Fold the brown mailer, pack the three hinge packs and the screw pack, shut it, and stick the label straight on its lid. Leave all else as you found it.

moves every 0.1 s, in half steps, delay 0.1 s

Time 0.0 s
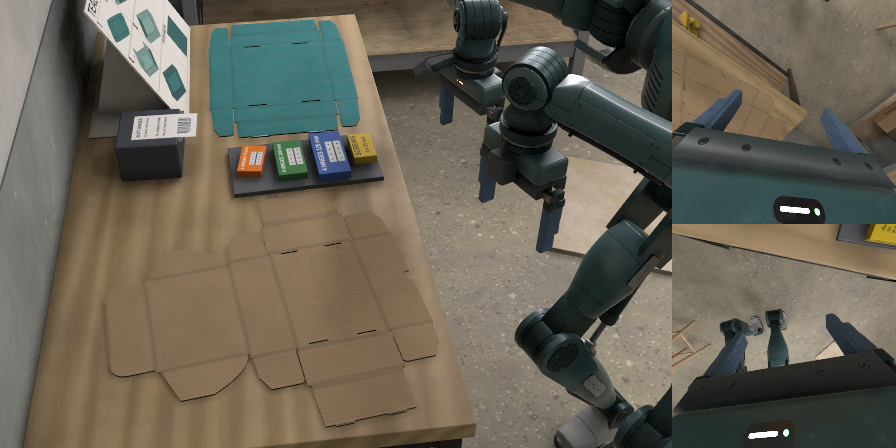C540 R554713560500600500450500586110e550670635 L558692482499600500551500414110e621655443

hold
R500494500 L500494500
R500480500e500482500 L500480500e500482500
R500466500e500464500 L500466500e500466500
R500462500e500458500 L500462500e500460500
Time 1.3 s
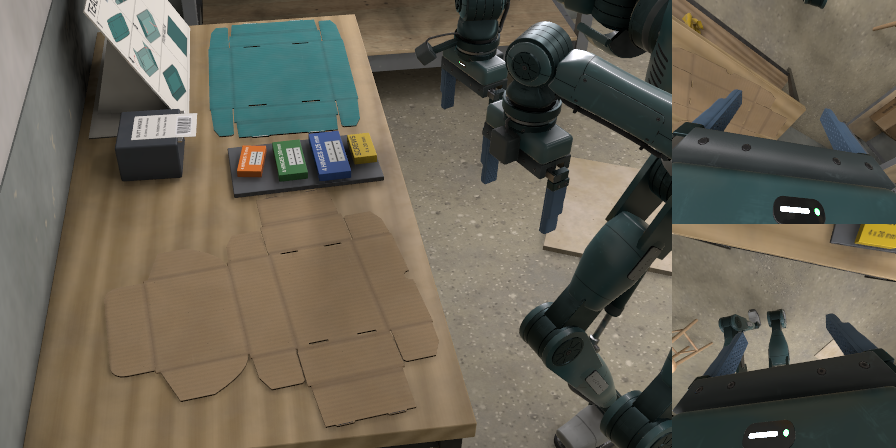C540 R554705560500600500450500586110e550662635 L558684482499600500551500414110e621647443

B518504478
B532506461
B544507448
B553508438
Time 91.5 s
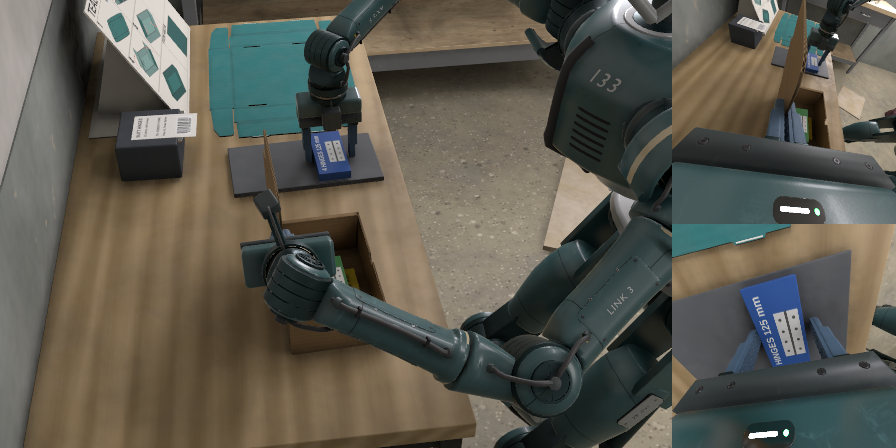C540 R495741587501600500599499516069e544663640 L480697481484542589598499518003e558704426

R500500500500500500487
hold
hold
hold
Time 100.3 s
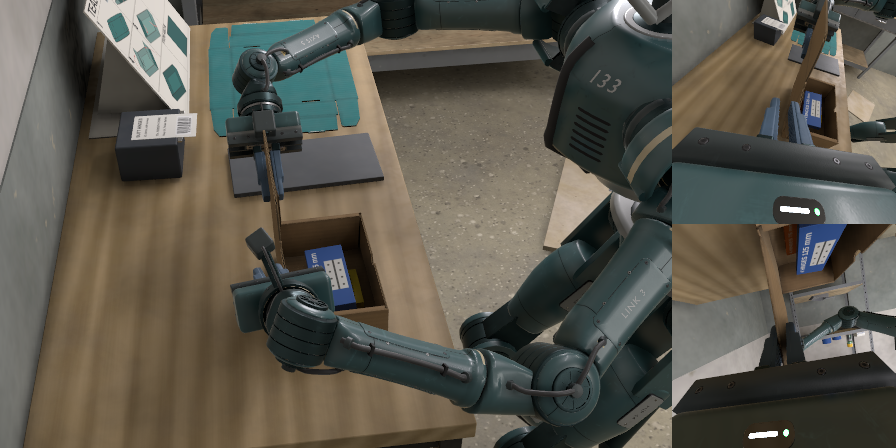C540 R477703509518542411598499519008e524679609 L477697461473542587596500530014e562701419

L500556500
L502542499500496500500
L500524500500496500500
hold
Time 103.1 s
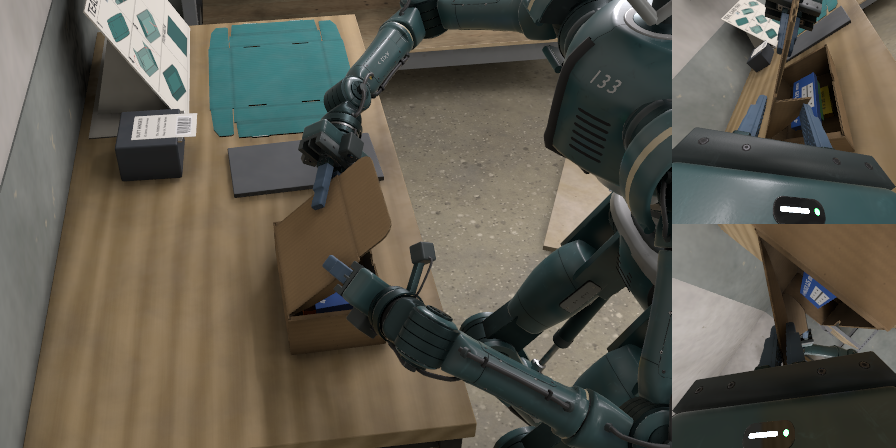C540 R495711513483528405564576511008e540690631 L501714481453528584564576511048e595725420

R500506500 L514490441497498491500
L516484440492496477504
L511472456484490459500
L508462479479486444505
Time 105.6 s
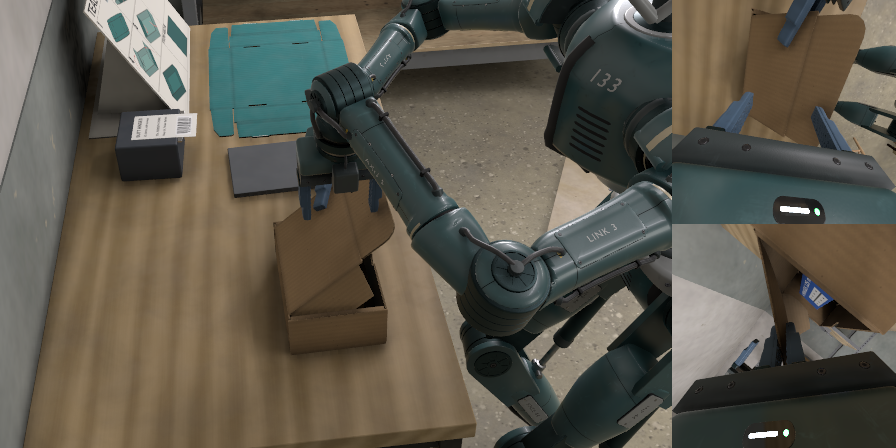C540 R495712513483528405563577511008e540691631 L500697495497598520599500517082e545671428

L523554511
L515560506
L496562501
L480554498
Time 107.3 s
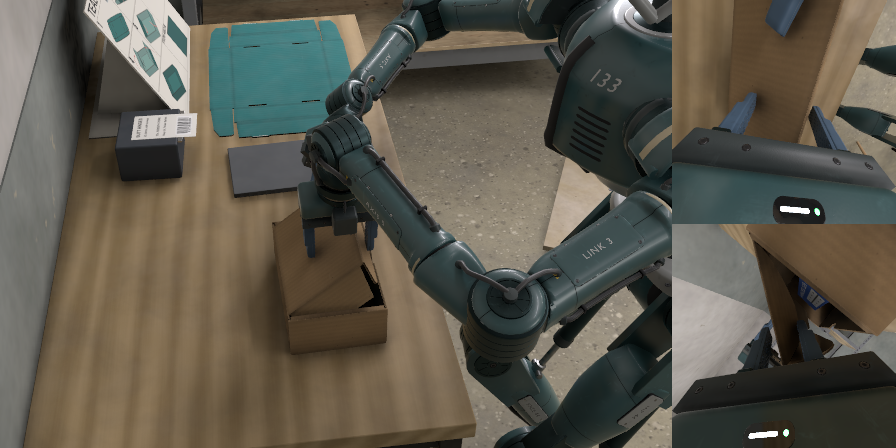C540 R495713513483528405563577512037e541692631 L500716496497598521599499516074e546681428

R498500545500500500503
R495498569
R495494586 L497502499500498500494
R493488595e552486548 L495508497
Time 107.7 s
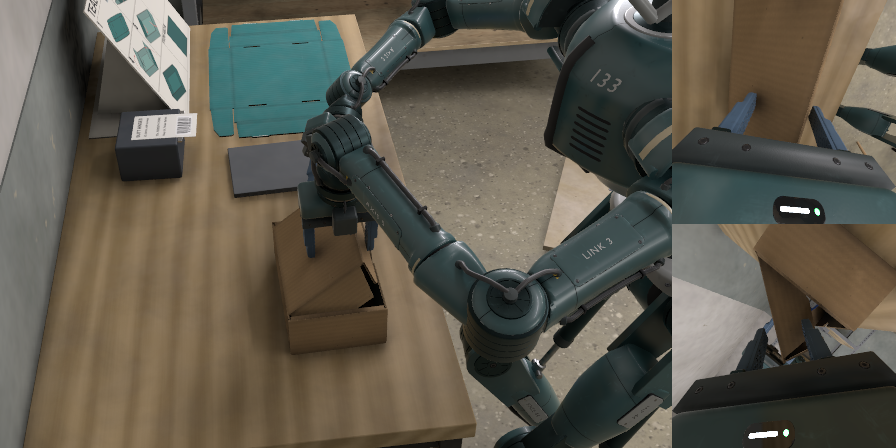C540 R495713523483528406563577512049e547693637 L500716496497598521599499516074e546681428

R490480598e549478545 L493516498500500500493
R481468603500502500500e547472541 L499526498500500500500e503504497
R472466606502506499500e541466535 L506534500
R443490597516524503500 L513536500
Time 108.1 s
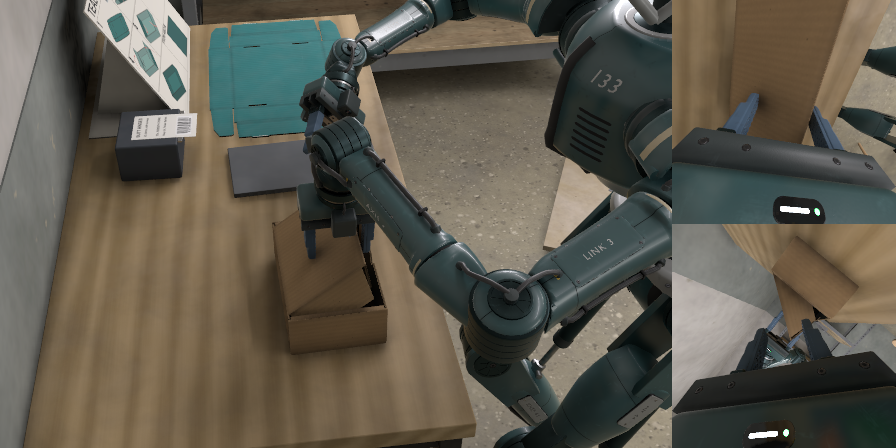C540 R493708544482528406563577511049e558688647 L499717496496598521599500517068e547681427

R414516585530542507495 L517536501499500496503
R406528573534548508500 L518534503
R411530567534548508493 L517534501501500496504
R416528564532546508500e482462497 L513530500
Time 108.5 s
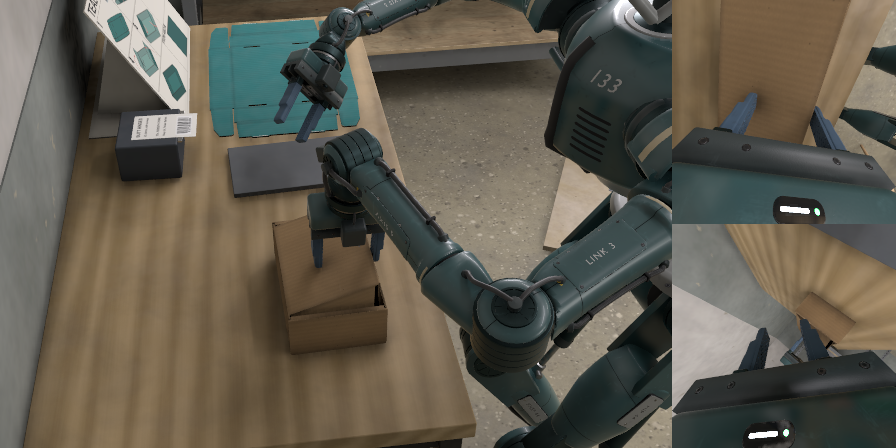C540 R478710563459542419562578509044e561681650 L502722497495598520599502517073e548684426

R423524559530544509500e476472491 L509520501
R428520557530542509497e472488486 L509516501
R425526560532544508500
R417526567535548510500
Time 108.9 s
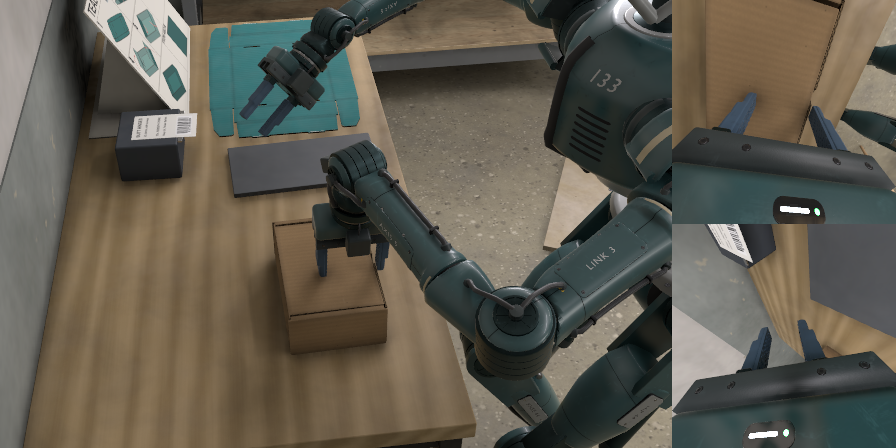C540 R461715576435555448561579507038e557676649 L504726497495598521599501517074e549686425

R420522564533548510500 L503500501
R432516556528542510500 L503486501
R456510538519528506500 L502470499
R482506514509514503497 L500462500
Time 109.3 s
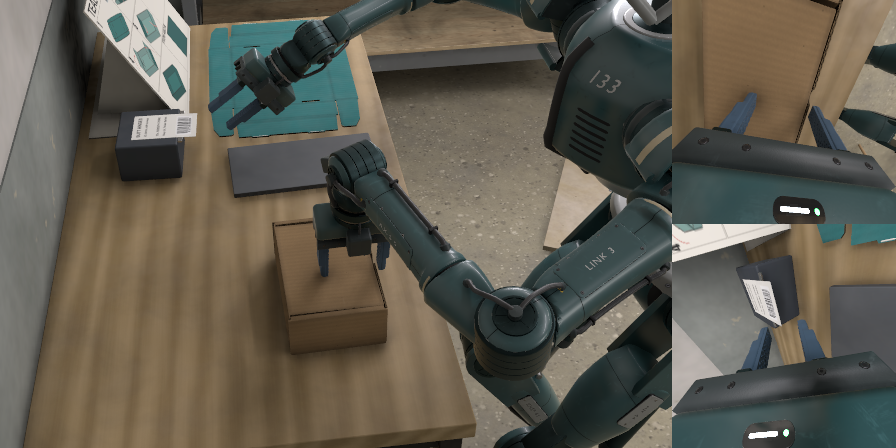C540 R444720589420558485558581506038e548680642 L504725497497598520599500517074e549685425

R496502501 L500474500
L500488500
hold
hold
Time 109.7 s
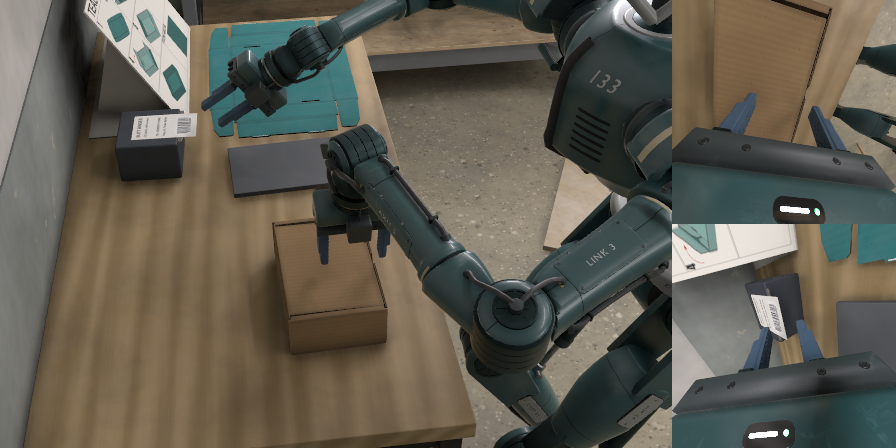C540 R442721591418557493557582506035e547681641 L504720497497598521599500517074e548683426

hold
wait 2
R497502499 L499500498500500500492
R485506499 L492492494
R470510497 L484484489498500501481
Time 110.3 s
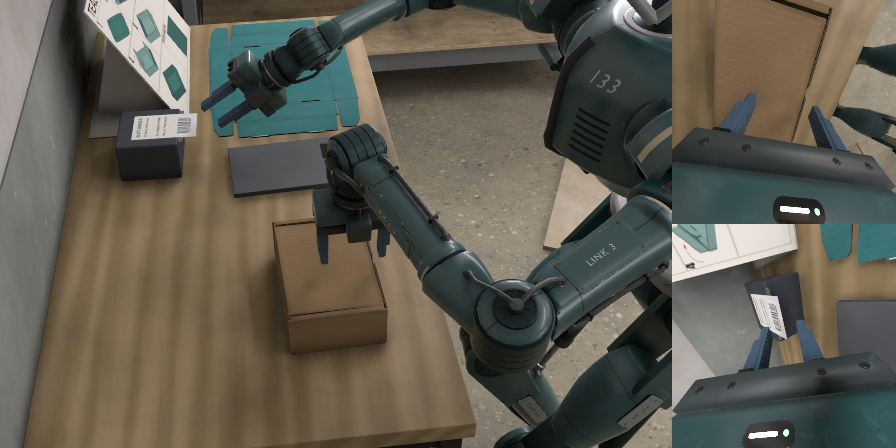C540 R442721591418557493557582506035e546681640 L504719497497598521599500517071e548683426

R461514498 L477486482496500499500
R461516498 L474494479496500499480
R470516497 L472498478496500501500
R479514499500500500494 L471498476496500501480
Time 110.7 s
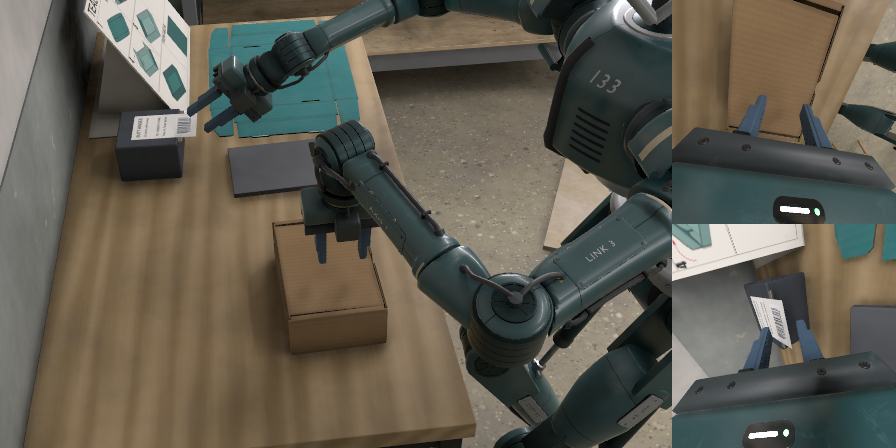C540 R434724591418557493557582506035e542683636 L500717493497598519599500517043e547681426

R489508499 L471496476496500501500
R496502501500500500485 L469496476496500501481
L469498476496500501500
R500498500500500500488 L471498476496500501486
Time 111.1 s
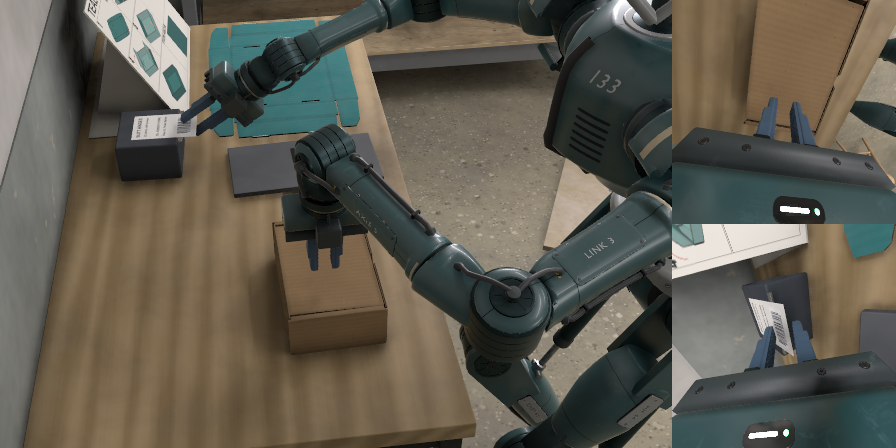C540 R431726590419557492557582506025e540683634 L494716489496599516599501517019e547679427

R500494500 L474498479496500501500
R500490500500500500491 L480498485
R500492500 L489498491
R500500500
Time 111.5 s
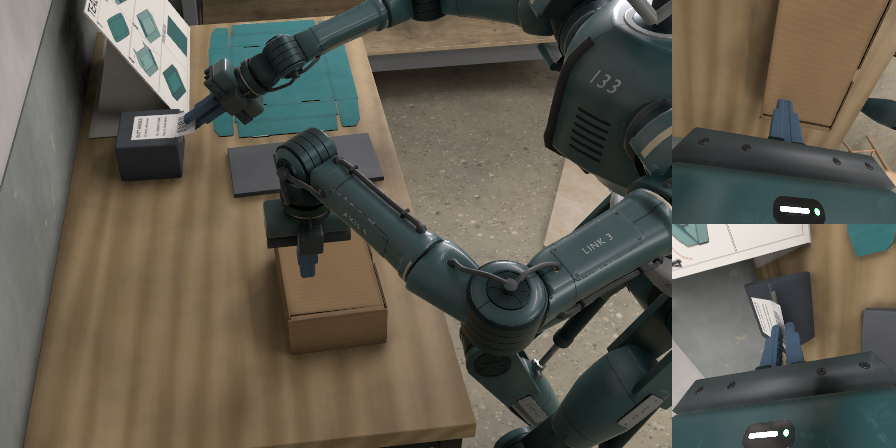C540 R431724590418557492557582505005e540683634 L488716484496599514599502517000e546678428

R504508501
hold
hold
R509494501
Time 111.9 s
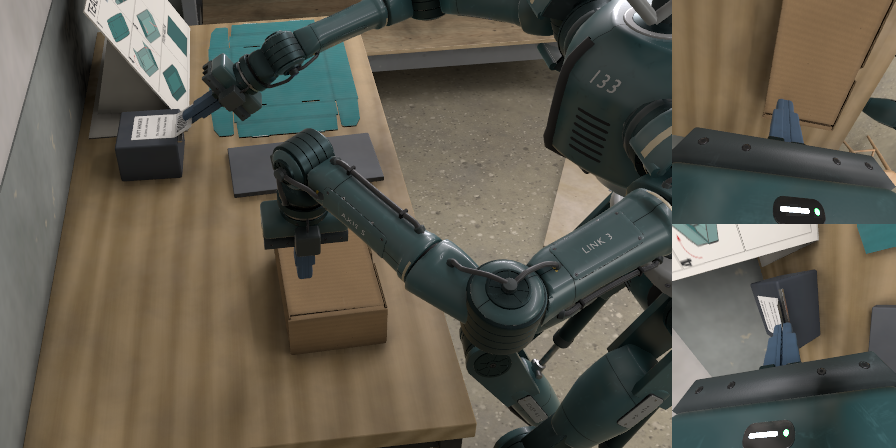C540 R430722590417556492556583505000e540683634 L487715483495599514599502517000e546678428

R513474500
R521446501
R528428501
R541422497e522462529
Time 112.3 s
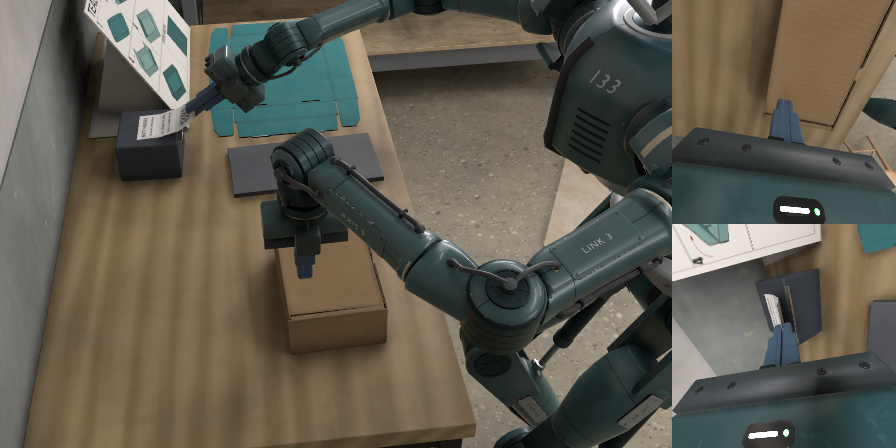C540 R433716591418557492557582506000e541680636 L487715483495599514599502517000e546678428

R557422488
R565444462500498500500
R566472432500496500500
R564490412500496500500
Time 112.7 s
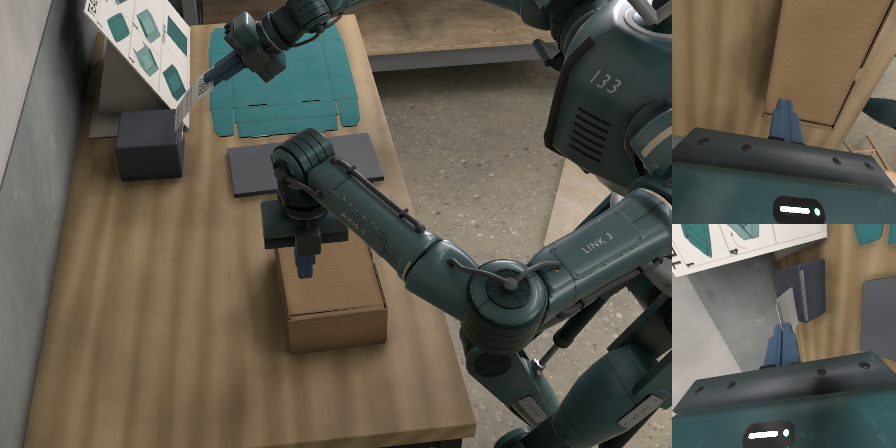C540 R443702589418557492557582506000e546674641 L487715483495599514599502517000e546678428

R561498404500496500500
R561500404500496500500
R561500404499496498500
R559500405499496498500e461502458
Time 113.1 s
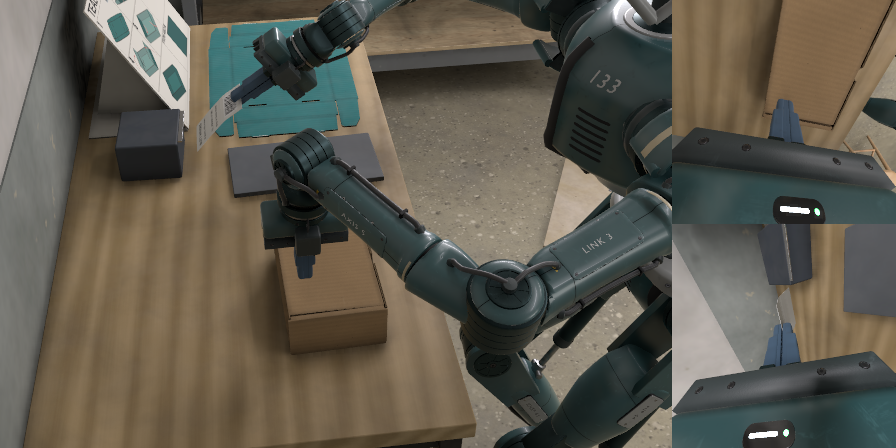C540 R458699568418557490556582508000e542675638 L487715483495599514599502517000e546678428

R559500405500496500500e459502452
R559502405500496500500e457504445
R559506405
R557508403500498500500
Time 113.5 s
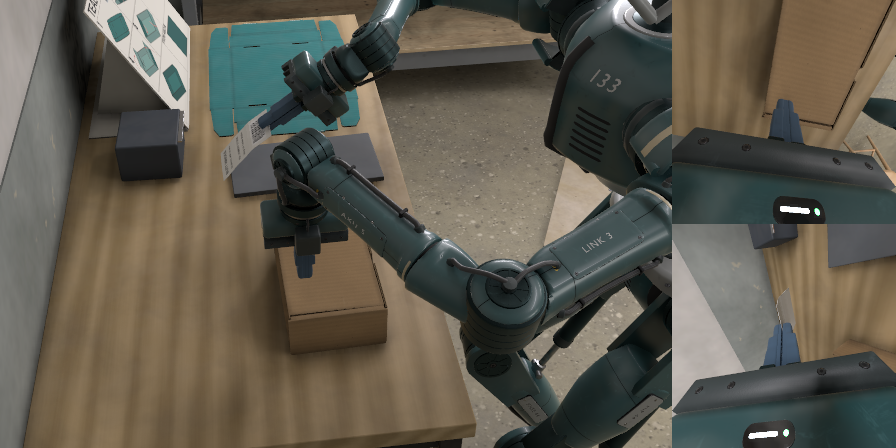C540 R472700548419557487557582510000e534676628 L487715483495599514599502517000e546678428

R554508402 L500500500
R554512402
R552516403e464498402
R550516403500498500500e469472399
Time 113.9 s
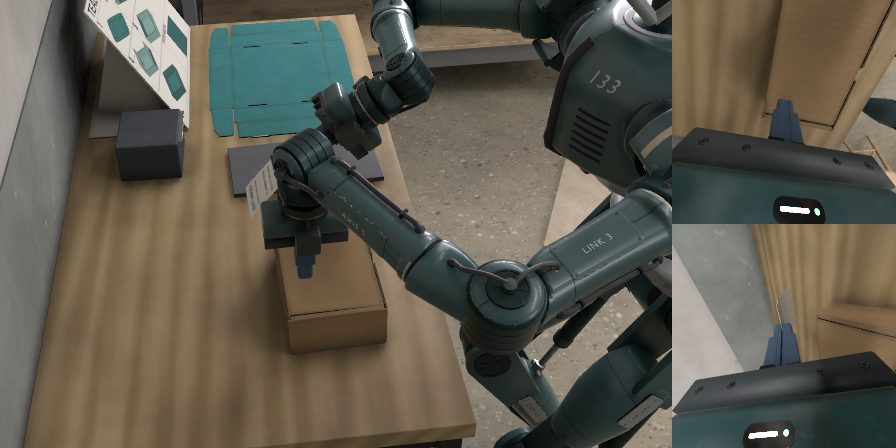C540 R484701527419557486557582510000e524679609 L487716483495599514599502517000e546678428

R549512406e474448397
R543510419500500500500e483444404
R532508437e491452423
R518506467498500501500e498472456
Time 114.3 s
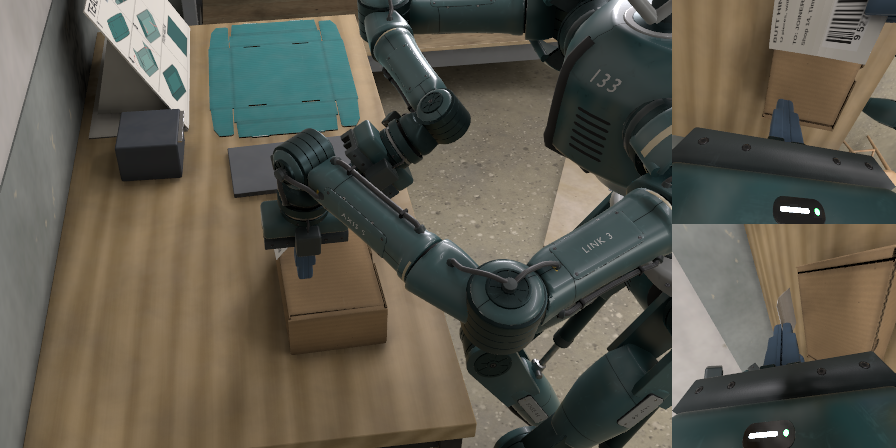C540 R494705507419557486557582511000e518670588 L487716483495599514599502517000e546678428

R507502489
hold
hold
R503510501502500499500
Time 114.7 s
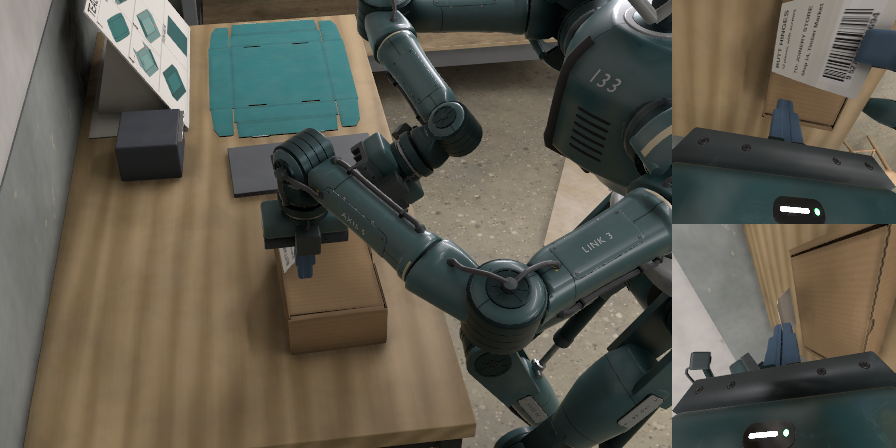C540 R497705503419557486556582510000e518666582 L487716483495599514599502517000e546678428

R508522504e501496496 L501500502498498501500
R515530506501502502500e499486492 L501500508
R521534506501502502500e501480483 L501502516
R525534505e501486483 L502506527
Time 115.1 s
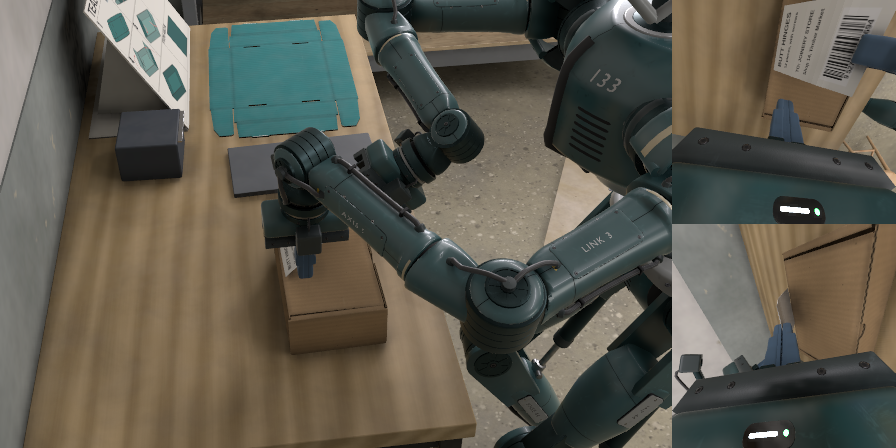C540 R499709504419557487556582510000e518665581 L487716484495599513598503518000e545678428

R523534505e502482480 L499508536
R520532504e502484480 L496512552
R516530503e501496485 L493518563e482504540
R514528504 L495526561e483506539
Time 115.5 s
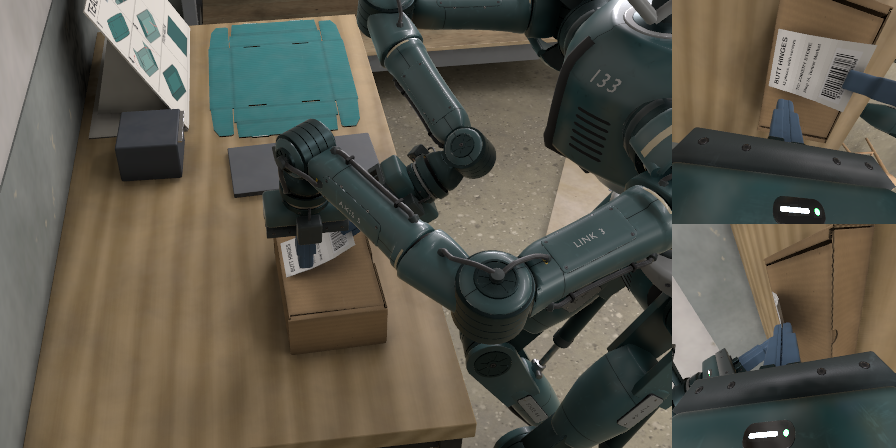C540 R503717505419557487556582510000e518662577 L487717492495599513598503518000e543679433

R509524503 L497528547e489510531
R507520502 L500532532e494514521
R504514501 L500530519
L499522509
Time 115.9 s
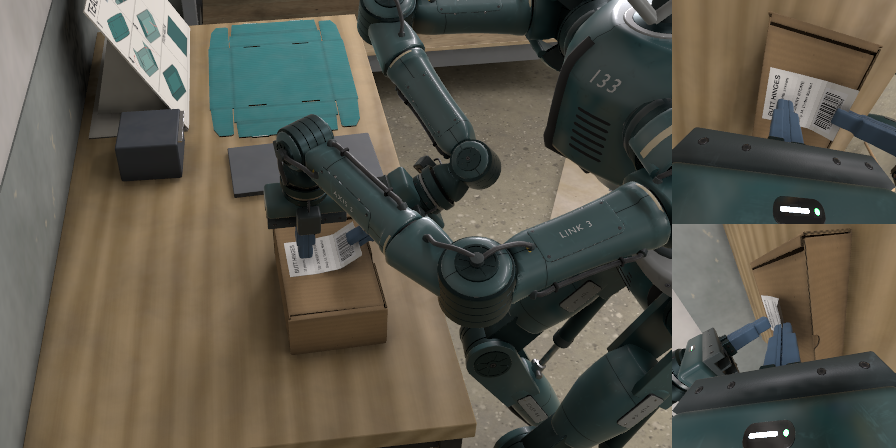C540 R506722505419557487556582510000e519664575 L486724502495599513598502518000e540681441

L501514504
L501510502
hold
L500510500502500499500
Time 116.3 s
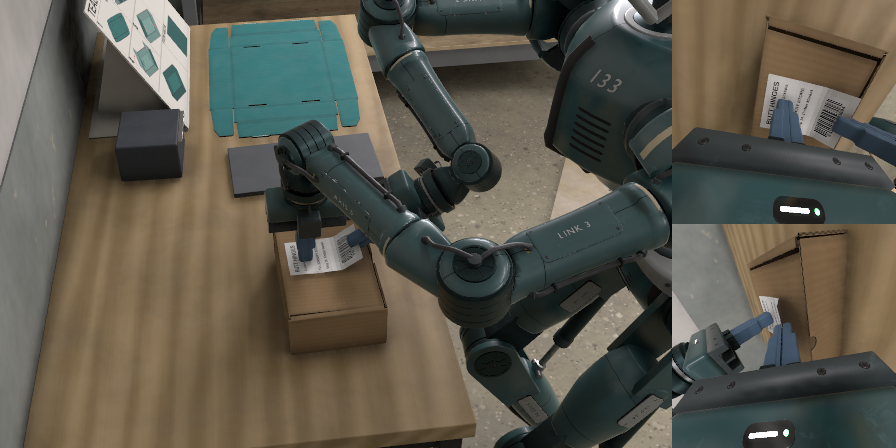C540 R506723505419557488556582510000e519664575 L486726503495599513598503518000e540682442

hold
R502500499500500500510
hold
R504496501501500497512
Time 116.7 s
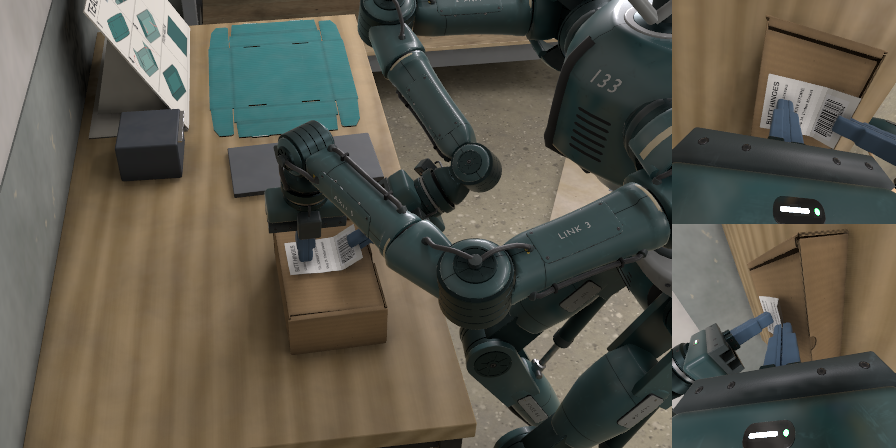C540 R506723505419557488556582510001e519665575 L486726503495599513598503518000e540682441

R518484503501500496500e500476500
R530472509501500491500e503456497 L502512499500500500510
R528468529502500487500e502458525
R513470553501500485505e501464561 L503510501499500498523
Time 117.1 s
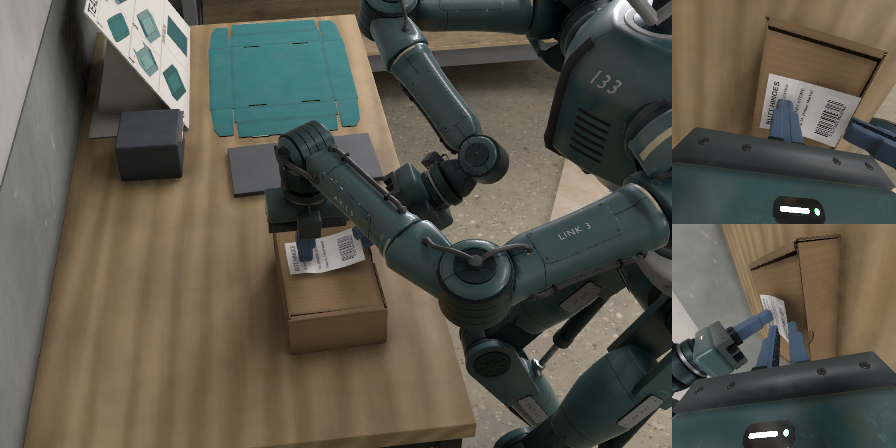C540 R510720506421560488559580511013e519660575 L486726503494599513598503518002e540682441

R493476576503502484500 L503512501499500498500
R480476587503502484500 L503512501500500500522
R472476587503500482500 L504512499
R469476586503500482506 L506512498500500500523
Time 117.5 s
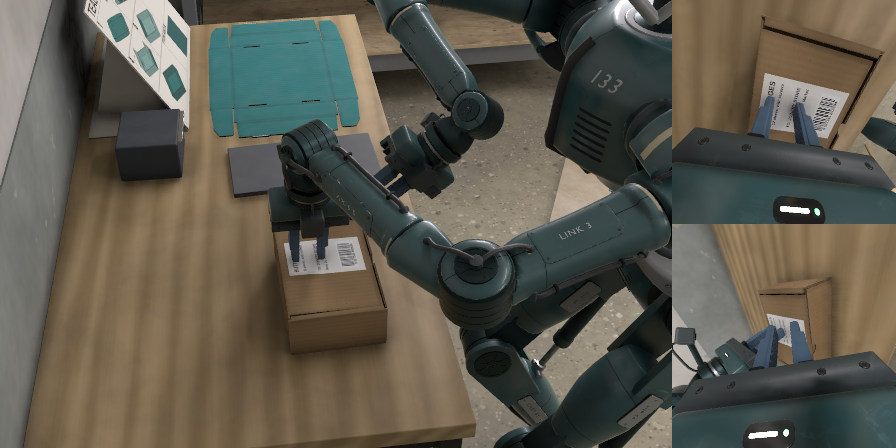C540 R510714521427568489567573512018e520653592 L488726504495599513598503518032e540682441

R462474584503500484500 L511512501
R457474580501500485503 L511512501501500497524
R452474579501502485500 L511512501
R453474574502502487500 L511512501499500498523
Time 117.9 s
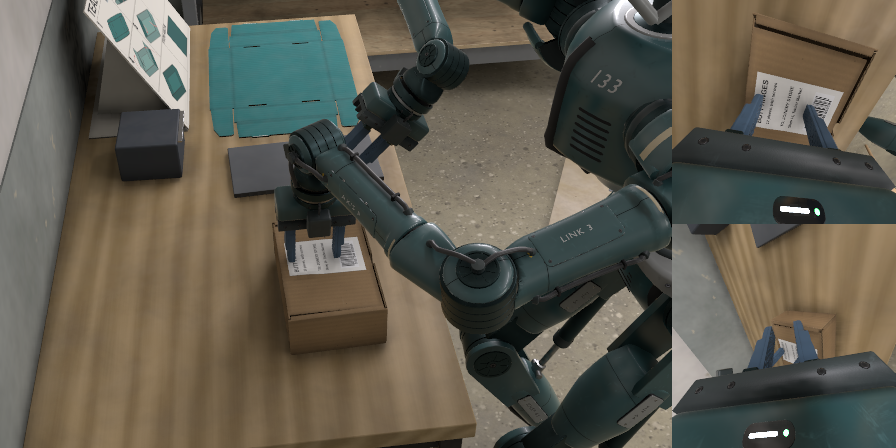C540 R502708539436576490575565514028e529650617 L490726504494599513598503518062e540683440

R460476564503500489500e544490557 L513512500
R468480550501500491500 L513512500501500497517
R482490527 L513510500
R492498509501500497503 L508510499
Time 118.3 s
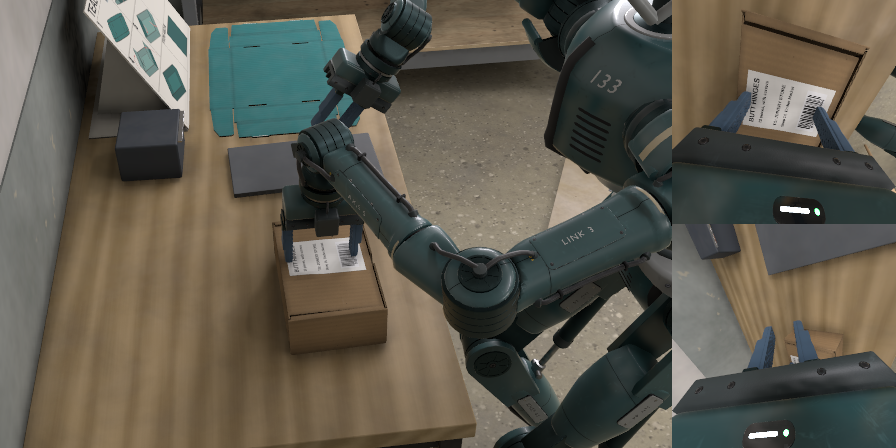C540 R494702552443581491580558514028e538649631 L493726505494599513598504518092e541683439

R498502501502500499500 L508510497
L506510498
hold
hold
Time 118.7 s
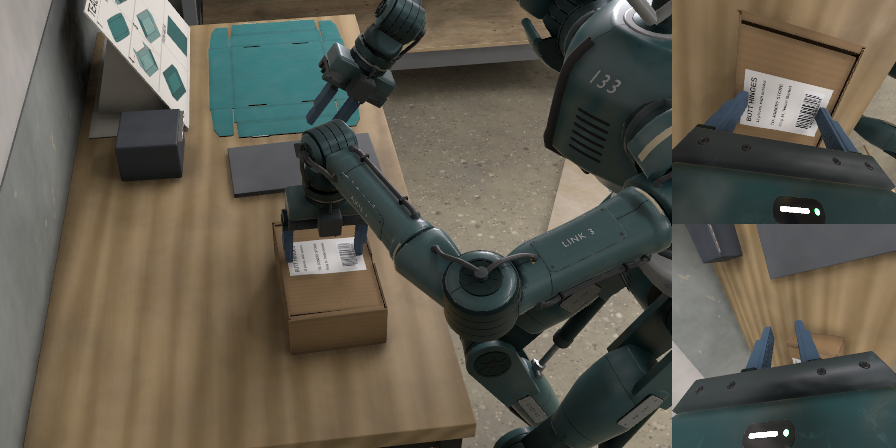C540 R493702554443582492581557515031e539649632 L493726505494599513598504518094e541684438

hold
hold
L506494498
L506476494
L503456476504500499500
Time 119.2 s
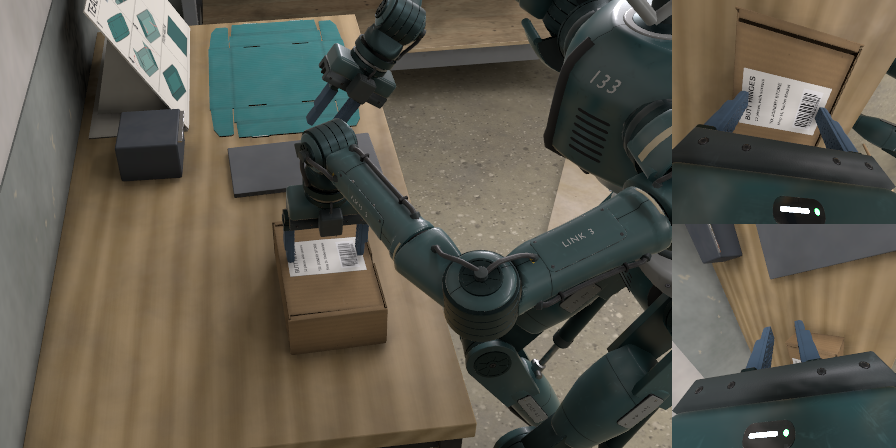C540 R493702554443582492581557515031e539649632 L494725505495599513598503518094e541683438

R500498500 L504450454506500500500
L507454432511500501500e529482440
L509460419513500500500e540486430
L509464413513500500500e546490430
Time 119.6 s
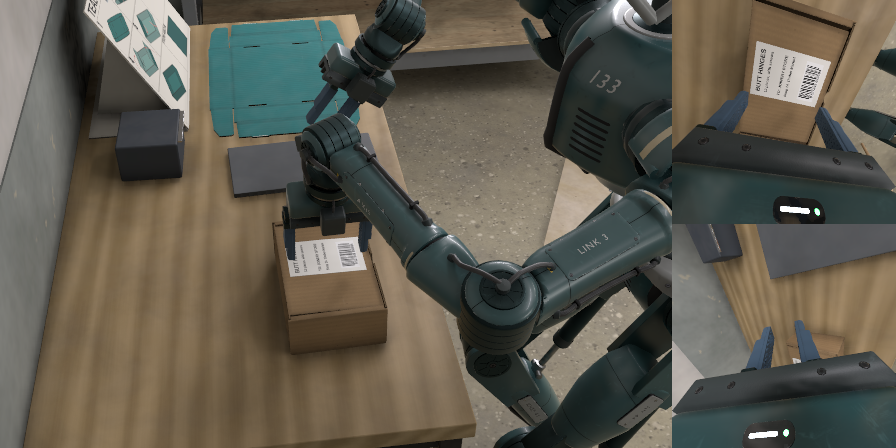C540 R493702554443582492581557515031e539648632 L495715494494598519598502518094e545680430

L511466412513500500500
L510466415515500499500
L509466417513502500500
L508470430510500499500
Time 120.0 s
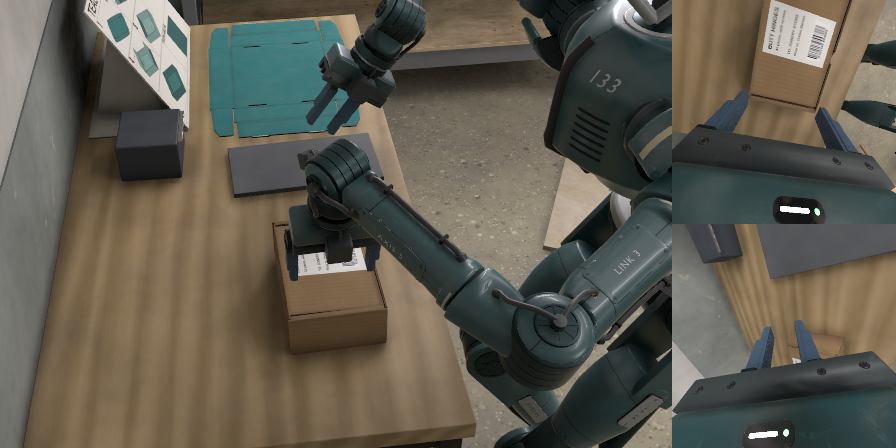C540 R493702554443582492581557515031e539648632 L497707475494595529598501518094e555678416

L507476445508500499500
L503488470
hold
hold
